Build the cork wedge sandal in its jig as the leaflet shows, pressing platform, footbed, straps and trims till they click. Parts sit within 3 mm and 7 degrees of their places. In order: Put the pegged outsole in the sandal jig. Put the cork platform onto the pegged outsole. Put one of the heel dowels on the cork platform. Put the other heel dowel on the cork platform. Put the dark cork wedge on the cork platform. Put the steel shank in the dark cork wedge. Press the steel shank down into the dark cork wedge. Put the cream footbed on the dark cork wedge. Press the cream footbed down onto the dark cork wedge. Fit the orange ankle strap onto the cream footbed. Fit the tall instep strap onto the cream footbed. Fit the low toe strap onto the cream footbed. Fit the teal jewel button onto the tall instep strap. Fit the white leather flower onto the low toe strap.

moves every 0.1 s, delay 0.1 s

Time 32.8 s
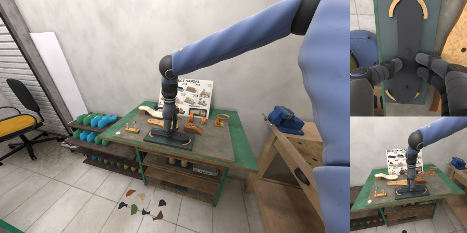C530 R491601384498600497530504595027t500476675i515523677m485529677e589474348 E491530

hold
hold
R499499499501501501500
R499500498
R499501498501500501500
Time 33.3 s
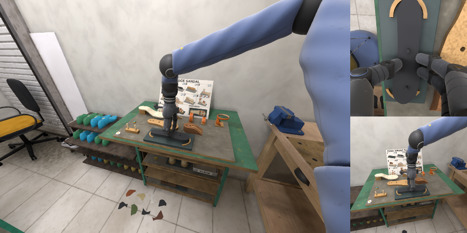C530 R491601384497600497530504595027t500476675i515523677m485529677e591474348 E491530

R499502499
R499502499
R499502499
R499502499
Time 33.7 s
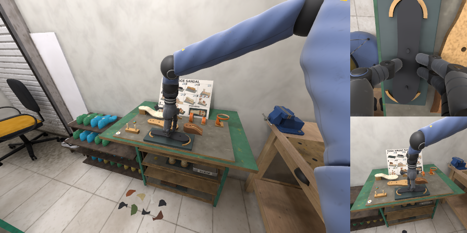C530 R491602384496600498530503595027t500476675i515523677m485529677e591475348 E491530

R499502499
R499501499
R499502499
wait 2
Rt500510496i500493498m500492498
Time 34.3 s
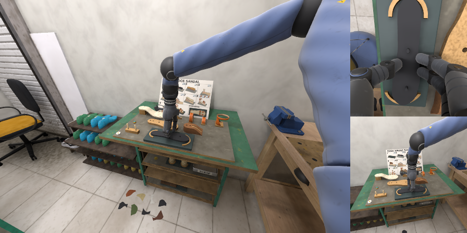C530 R491603385496600498530503595027t500476675i515523677m485529677e591476349 E491530

Rt500496499i500506500m500503500
Rt500481501i500520501m500515501
Rt500475502i500525502m500519501
Rt500474502m500522502
Rt500488500m500510500
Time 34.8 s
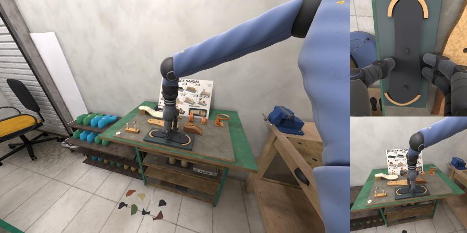C530 R491604384496600498530503595069t500453677i515545678m485545678e591476349 E491530

Rt500497500m500503500
hold
hold
Rt500501500
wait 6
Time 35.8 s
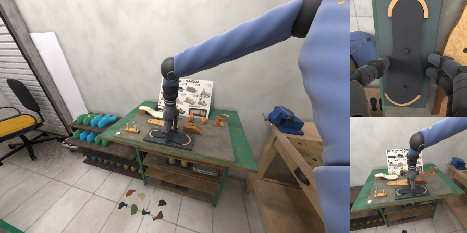C530 R491604384496600498530503595075t500451676i515548678m485548678e591476349 E491530

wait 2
R499496499
R499491499
R500488498
R500487498
R499491499
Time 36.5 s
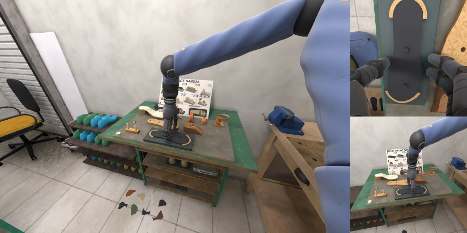C530 R491600384496600498530503595075t500451676i515548678m485548678e592474347 E491530

R499495500
hold
hold
hold
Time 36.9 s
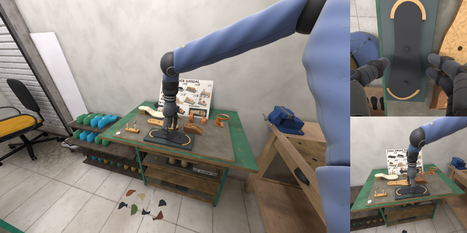C530 R491599384496600498530503595075t500451676i515548678m485548678e592474347 E491530

R497491504506500501500t500497500i500503500m500502500
R494485512512501503500
R490484524520503507500t500498500
R487489536524503509500e511501496
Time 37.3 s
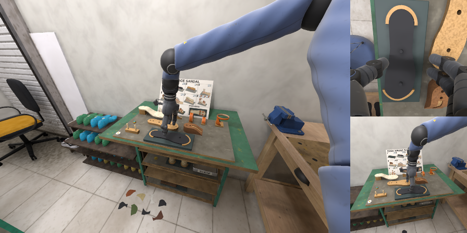C530 R489594391491599514532489594079t500448676i515550678m485550678e594472345 E491530

R483495548516504506500e494505506
R479500554504504501500e473509516
R480507552491503495500e454512523
R484510543482502491500
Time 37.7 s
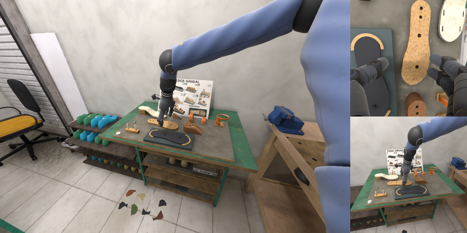C530 R481594412491597522537483591079t500448676i515550678m485550678e584474350 E491530

R488511530481502491500
R491513518487502494500
R495510508493501496500
R499504502
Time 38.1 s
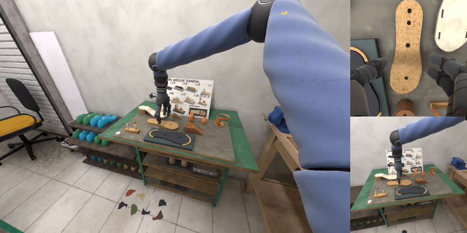C530 R479600421500600500538500592079t500448676i515550678m485550678e564479356 E491530

hold
hold
R499500499
R498506498500499500500
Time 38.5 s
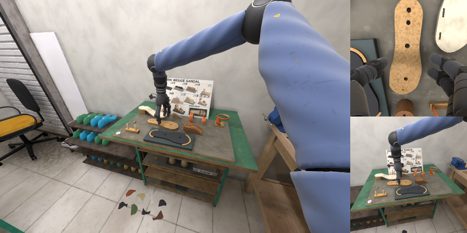C530 R478600421501600500538500592079t500448676i515550678m485550678e563480357 E491530

R499512497
R499515498
R499515499501499500500
R499512499
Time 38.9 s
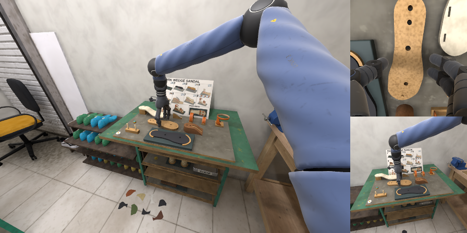C530 R478607421501600500537500593079t500448676i515550678m485550678e563483359 E491530

R500508498
hold
R499500499
hold
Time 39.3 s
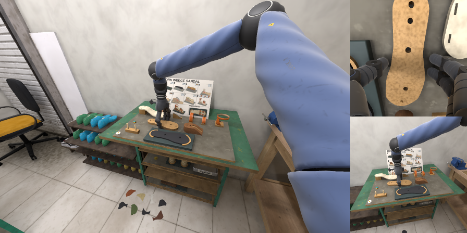C530 R478609421501600500536499593079t500448676i515550678m485550678e564484360 E491530

R499499499
Rt500504500i500496500m500496500
Rt500505500i500495500m500495500
Rt500505500m500495500
Rt500505500i500495500m500495500
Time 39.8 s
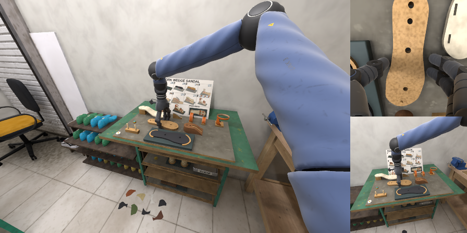C530 R478609421501600500536499593073t500452676i515548678m485547678e564484360 E491530

Rt500505500i500495500m500495500
Rt500505500i500495500m500495500
Rt500499500i500495500m500499500
Rt500499500i500495500
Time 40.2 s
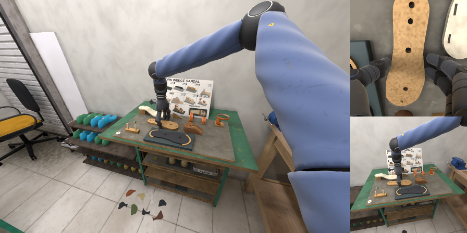C530 R478609421501600500536499593065t500455677i515543678m485544678e564484360 E491530

Ri500495500
Ri500495500
Ri500494500
Ri500494500
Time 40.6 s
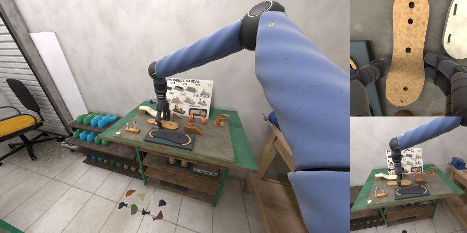C530 R478609421501600500536499593065t500454677i515539679m485544678e564484360 E491530

Ri500494500
Ri500499500
Rt500512498i500491498m500491499
Rt500524495i500483495m500482497
Rt500532491i500475492m500476494
Ri500476493
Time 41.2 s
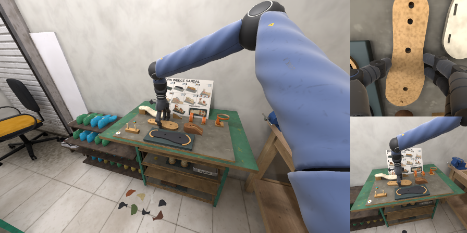C530 R478609421501600500536499593058t500457676i515535678m485541678e564484360 E491530

Rt500531491i500475493m500475494
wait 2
R499496499
R499493499
R499490499
R500488498
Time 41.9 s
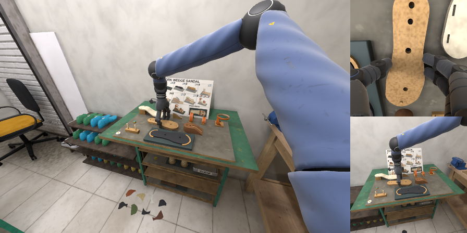C530 R478607421501600500536499593058t500457676i515535678m485541678e564483359 E491530

R500487499
R499487499
R499490499
R499494498
